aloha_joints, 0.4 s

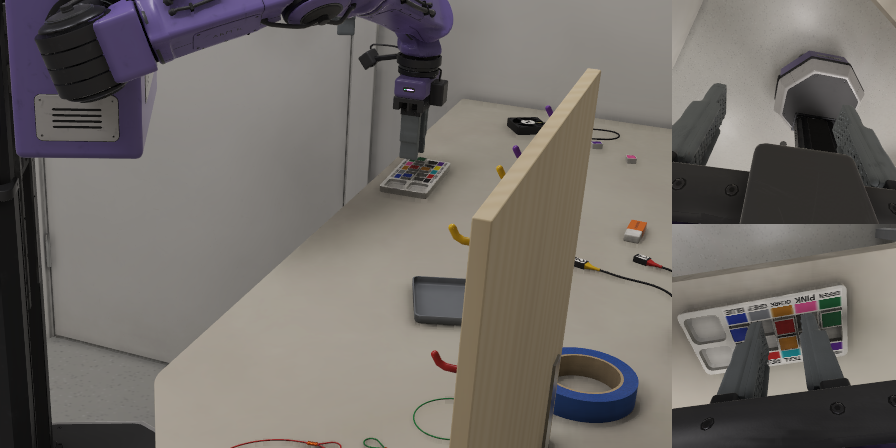R joints 110 -6 57 63 101 84 -122, 538 65 45, 0 0 -100, 42 91 0, 30. L joints 169 -19 -16 113 44 -75 -3, 439 276 201, 0 0 -100, 0 -100 0, 94. Torso joints 651. Base. Camera 241 -1575 598, 10 92 -38, 99 -9 4
[2.958, -0.329, -0.277, 1.967, 0.775, -1.313, -0.049, 1.00, 1.920, -0.105, 0.996, 1.107, 1.767, 1.466, -2.137, 0.32, 0.651, 0.000, 0.000, 0.000]

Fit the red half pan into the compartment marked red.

[2.959, -0.329, -0.277, 1.968, 0.775, -1.313, -0.049, 1.00, 1.880, -0.110, 0.985, 1.102, 1.754, 1.430, -2.115, 0.32, 0.651, 0.000, 0.000, 0.000]
